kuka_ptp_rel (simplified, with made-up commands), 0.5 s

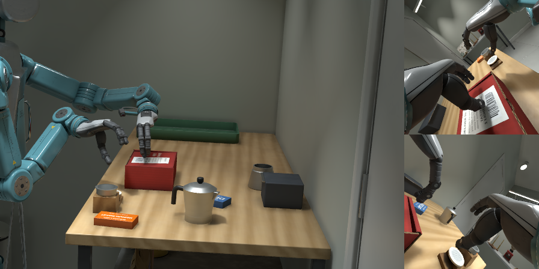R joints 16 -1 -49 122 -89 -106 53, 417 -189 133, 45 -59 -67, 40 -54 74, 80, tips 15 -1 124, 21 94 125, 4 94 125. L joints 71 14 -63 76 99 -59 -52, 511 -78 104, 2 -34 -94, 10 94 -34, 58, tips 15 -10 124, 21 -83 125, 4 -83 125. Torso joints 288. Base. Camera 297 -1983 548, 20 96 -19, 98 -19 6

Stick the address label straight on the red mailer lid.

R: PTP_REL {A1 0.02, A2 0.00, A3 0.03, A4 0.01, A5 0.05, A6 0.00, A7 -0.03}
R: GRIP(79.4)
L: PTP_REL {A1 -1.87, A2 1.78, A3 -0.62, A4 4.21, A5 -1.62, A6 1.47, A7 1.96}
L: GRIP(58.0)
